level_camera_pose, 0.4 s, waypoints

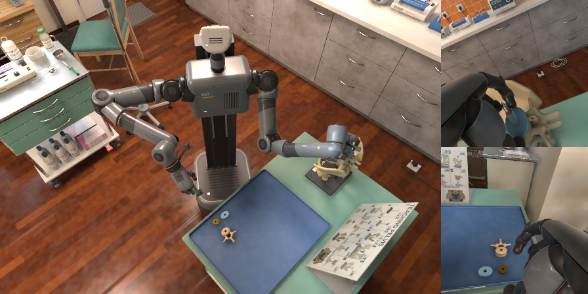R -137 1164 605, 43 89 17, 26 6 -96, 28, tips 17 16 108, 27 77 109, 6 43 74, -13 40 67. L 534 1150 748, 16 97 -19, -65 -4 -76, 25, tips 18 -18 108, 26 -74 109, 6 -45 63, -14 -43 56. Base. Camera 1389, -3 82 57, 100 3 0
R466791401543589517526506404028t500500500i500500500m500500500r500500500 L634787437516597481435496424025t500500500i500500500m500500500r500500500 B500500500

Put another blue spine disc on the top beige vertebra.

L634787437516597481435496424029t500505511i501490513m500501503r500501502
